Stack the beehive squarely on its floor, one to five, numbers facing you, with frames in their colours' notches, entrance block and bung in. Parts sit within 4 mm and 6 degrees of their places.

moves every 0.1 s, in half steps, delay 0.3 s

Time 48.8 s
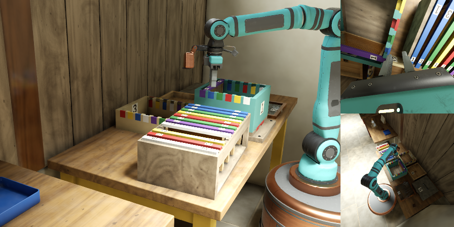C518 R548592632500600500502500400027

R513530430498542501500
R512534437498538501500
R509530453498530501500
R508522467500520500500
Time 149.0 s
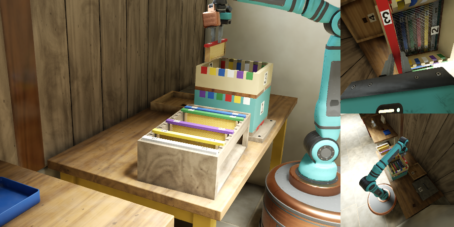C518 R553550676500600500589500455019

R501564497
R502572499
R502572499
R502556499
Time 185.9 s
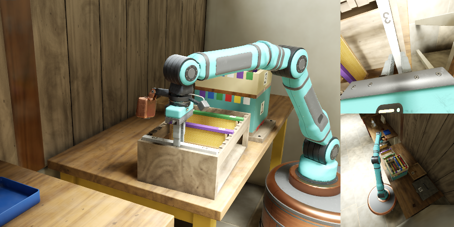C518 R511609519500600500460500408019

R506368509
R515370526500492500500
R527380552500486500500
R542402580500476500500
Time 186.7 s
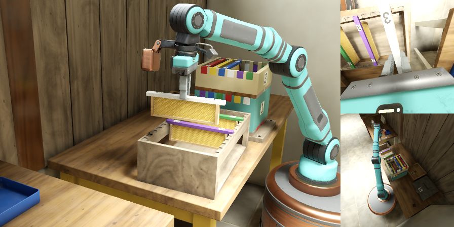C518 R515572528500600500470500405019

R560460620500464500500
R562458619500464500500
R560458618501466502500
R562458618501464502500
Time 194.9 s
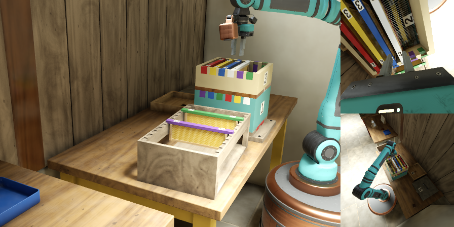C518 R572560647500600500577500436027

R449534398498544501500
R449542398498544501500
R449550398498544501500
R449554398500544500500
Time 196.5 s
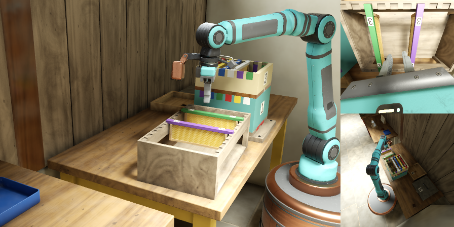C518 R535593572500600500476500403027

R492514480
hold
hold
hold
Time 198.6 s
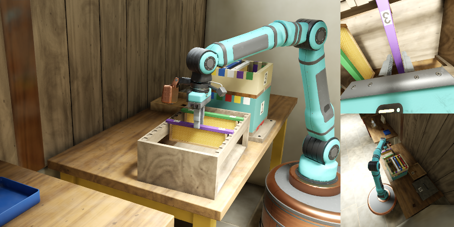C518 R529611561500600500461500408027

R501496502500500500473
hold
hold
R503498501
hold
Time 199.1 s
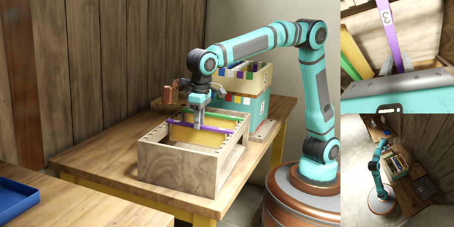C518 R529611561500600500461500408019

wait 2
R503478501
R503456501
R503422501
R503396503
R504378505
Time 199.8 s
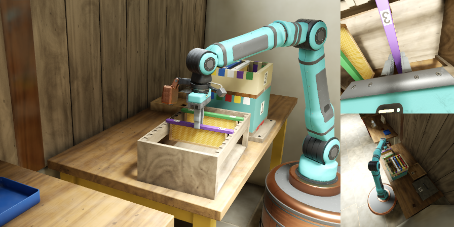C518 R529609561500600500461500408019

R506368510501498502500
R517368526500490500500
R528376543500480500500
R544392567500470500500
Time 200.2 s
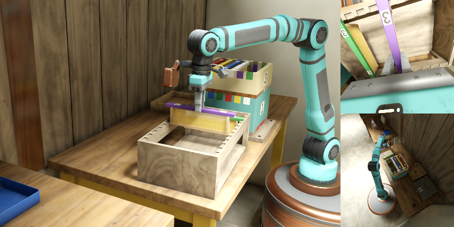C518 R529592562500600500461500408019

R555408584500462500500
R563422595500458500500
R566428601500456500500
R568432602500454500500
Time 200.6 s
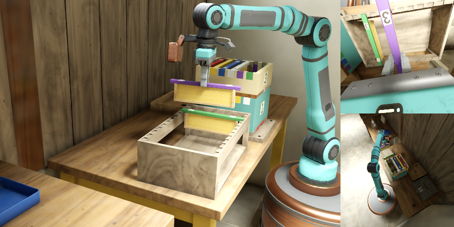C518 R535570571500600500476500403019

R567434605500454500500
R567434605500454500500
R567436605500454500500
R569442604500454500500
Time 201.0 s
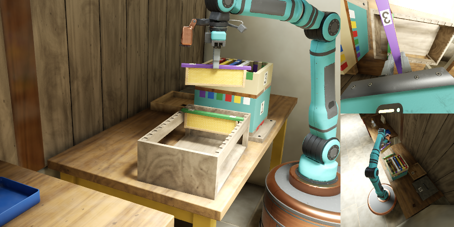C518 R546558589500600500503500400019

R569450604500454500500
R569464604502454499500
R567476605502454499500
R567490605502454499500
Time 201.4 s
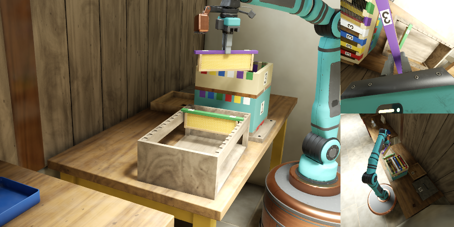C518 R558549607500600499531499405019

R567498605500454500500
R569502604500454500500
R569504604501454502500
R569504604501452502500
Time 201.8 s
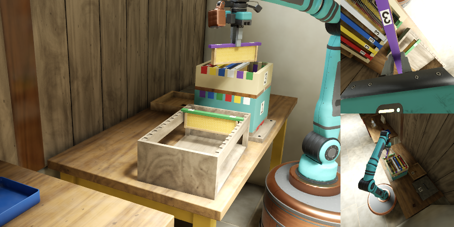C518 R567546623500600500553500415019

R566506603500454500500
R563512595502456499500
R556518588502462499500
R544520569502470499500
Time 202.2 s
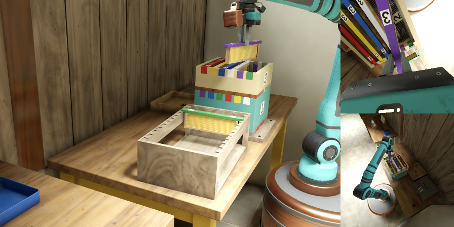C518 R580548644500600499577500437019

R532514548500478500500
R518508525
hold
hold
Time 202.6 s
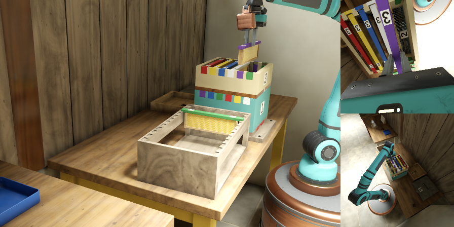C518 R588551657500600500589500454019

hold
hold
hold
R502498499
hold
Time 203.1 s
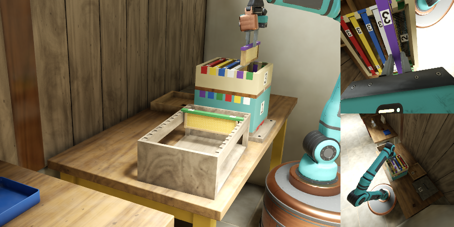C518 R589552658500600500589500455019

hold
R501512497
R502528495
R503550497
R504564499
R502572499
R502570499
R502556499
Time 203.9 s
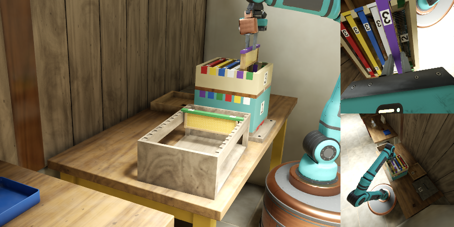C518 R589556657500600500589500455019

R503540501
R503522501
hold
hold
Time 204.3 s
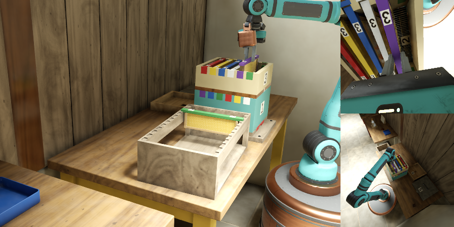C518 R589568657500600500589500455019

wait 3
R502500499
R502504499
R502508499
R503510501
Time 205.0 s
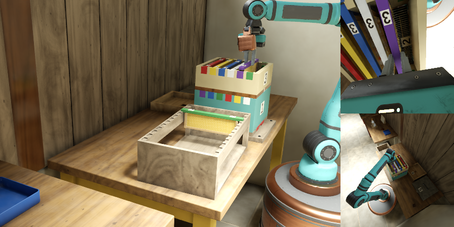C518 R589572658500600500589500455019

R503512501
R503512501
R502512499
R502512499
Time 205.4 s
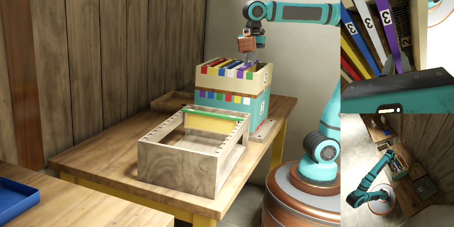C518 R589573658500600500589500455019

R502508499500498500500
hold
R502498499500500500500
hold
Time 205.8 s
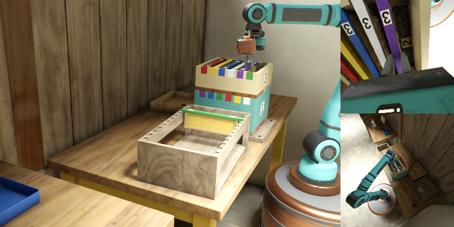C518 R589576658500600500589500455019

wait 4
R503498501500500500510
R503498501500500500508
hold
hold
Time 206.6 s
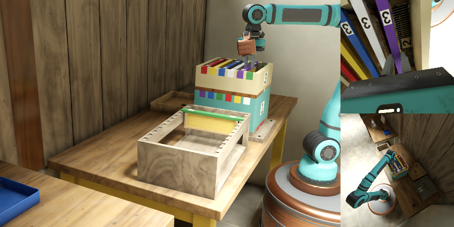C518 R589576657500600500590500455022

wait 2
R502480499
R501460497
R497434493500504500500
R492422486500508500500
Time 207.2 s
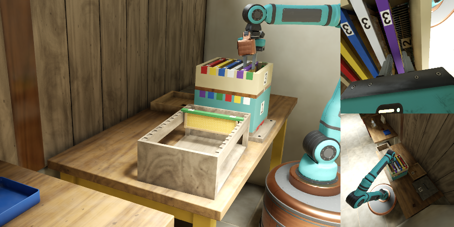C518 R589576658500600500590500455027

R483426474500518500500
R475444463500526500500
R466470451500536500500
R458490442500540500500
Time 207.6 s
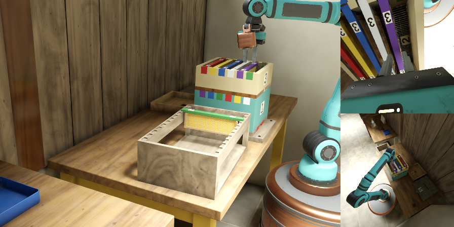C518 R588567656500600500589500454027

R456502438500544500500
R455508436500544500500
R455510436500544500500
R455510436499544503500
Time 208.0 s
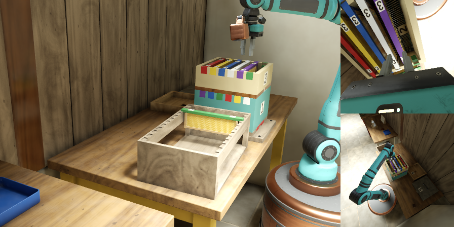C518 R583560649500600500578500438027

R455510436499544503500
R455510436498546501500
R454516439500546500500
R453526437500544500500
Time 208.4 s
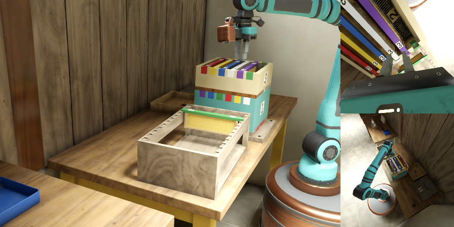C518 R575562637500600500559500419027

R454540439500544500500
R455550436498544501500
R456562438498544501500
R455568436498544501500
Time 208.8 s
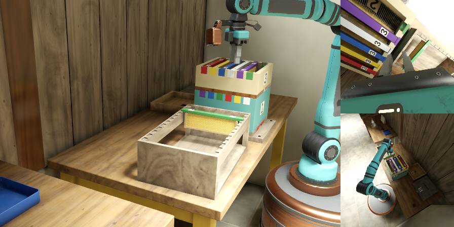C518 R565566625500600500531500405027

R454572439500544500500
R453574437500546500500
R454576439501546502500
R456576438501544502500
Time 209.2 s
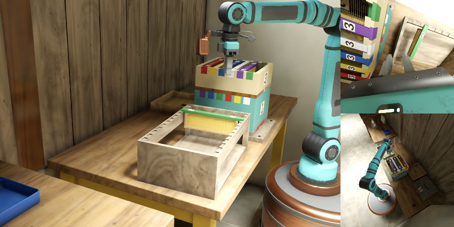C518 R558575615500600500508500400027

R460576443499540503500
R463574450498536501500
R472560462498528501500
R481542473500520500500
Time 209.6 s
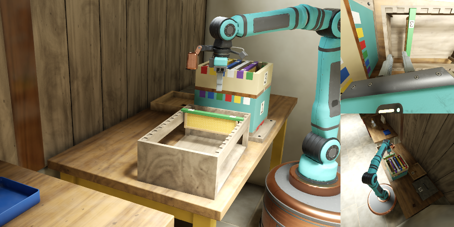C518 R549590602500600501477501403027

R492520486
R499506496
hold
R501498502498500501500
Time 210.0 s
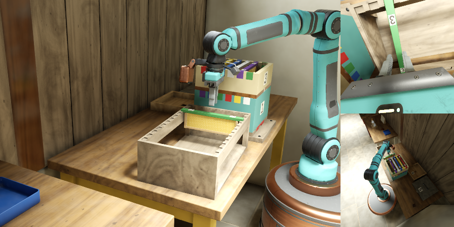C518 R544601595500600500461500408027

hold
hold
hold
hold
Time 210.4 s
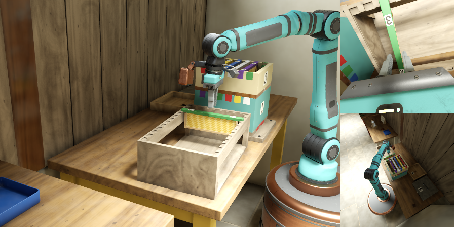C518 R544602595500600500461500408027

R503496503
R501494504
hold
hold
R503498501
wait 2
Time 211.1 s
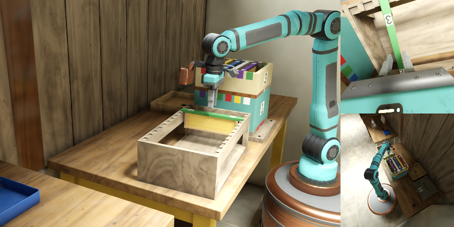C518 R544601595500600500461500408027

R501516504
R501532504
R501544504
R503540503
R503526501
hold
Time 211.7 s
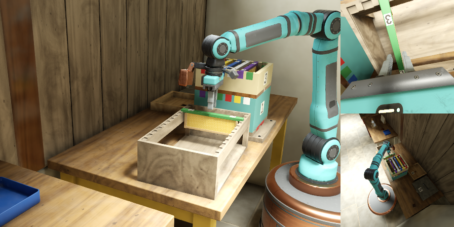C518 R544604595500600500461500408027

hold
hold
R501498502500500500473
hold
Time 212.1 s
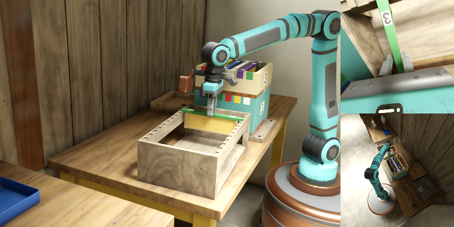C518 R544610595500600500461500408027

hold
hold
hold
hold
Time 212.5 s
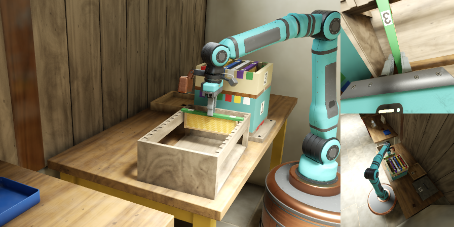C518 R544610595500600500461500408019

R503478503
R503456503
R503422501
R503396501
R503376503
R507364506500498500500
R514362514500490500500
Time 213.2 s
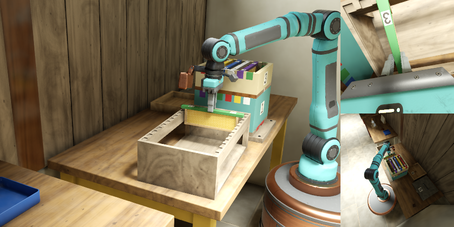C518 R544602595500600500461500408019

R524364523500482500500
R536370537500474500500
R547376548500466500500
R554382556500460500500
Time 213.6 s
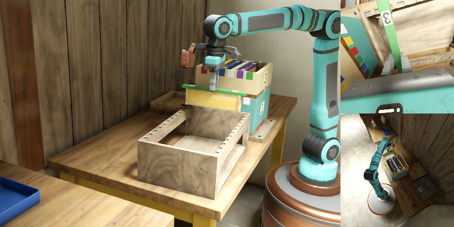C518 R545579596500600500464500407019

R558388561500456500500
R559400563500454500500
R562414564500454500500
R562434564500452500500
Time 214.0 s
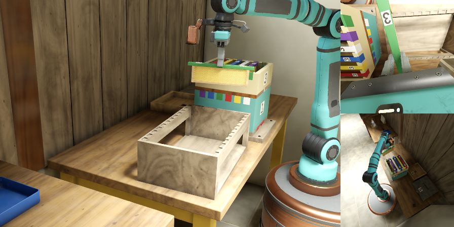C518 R552558604500600500484500401019

R562456566500452500500
R562478566500452500500
R562496564500454500500
R562504564502454499500
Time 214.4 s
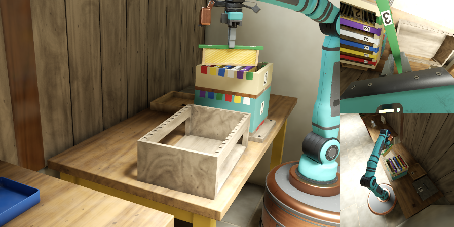C518 R561545614500600500509500400019

R562506564502454499500
R562508564500454500500
R562508564500454500500
R564508563500452500500
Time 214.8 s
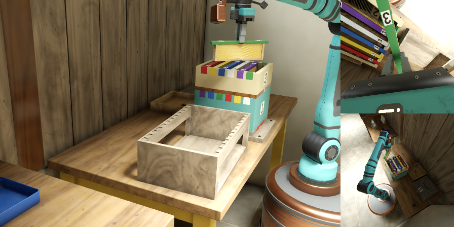C518 R573543627500600500540500408019

R562506564500452500500
R562508564500452500500
R561508562500454500500
R558514559500456500500
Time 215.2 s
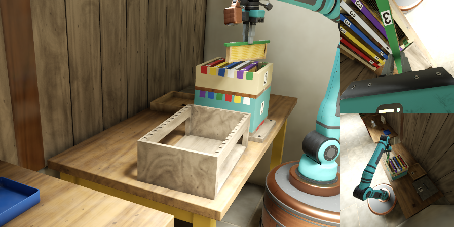C518 R582545637500600500562500421019

R553520552500462500500
R542520541502470499500
R531516529503478501500
R517510515
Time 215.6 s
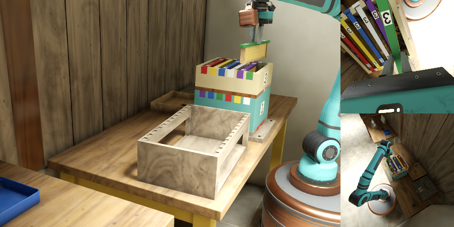C518 R593547649500600499583500445019

hold
hold
hold
hold
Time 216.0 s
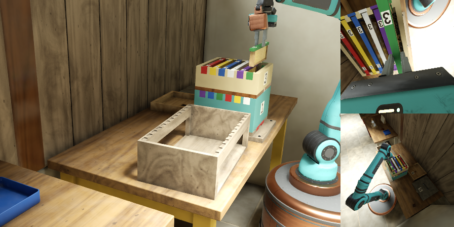C518 R598550653500600500589500455019

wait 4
R504512499
R504528499
R504550499
R502564499
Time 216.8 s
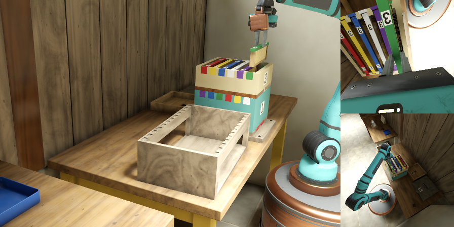C518 R598550654500600500589500455019

R502574499
R502572499
R502558499
R504540499
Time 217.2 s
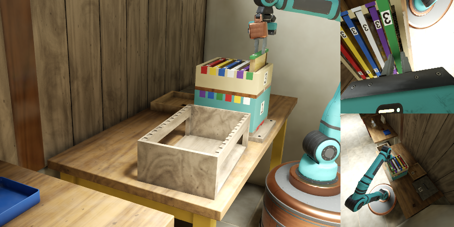C518 R598561653500600500589500455019

R502520499
hold
hold
hold
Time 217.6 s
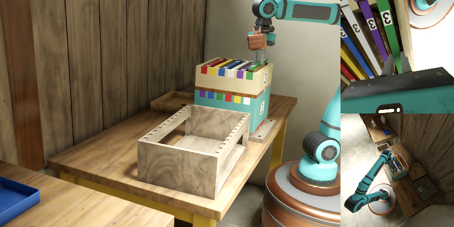C518 R598570653500600500589500455019

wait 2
R503498501
R503502501
R503506501
R502510499
R502510499
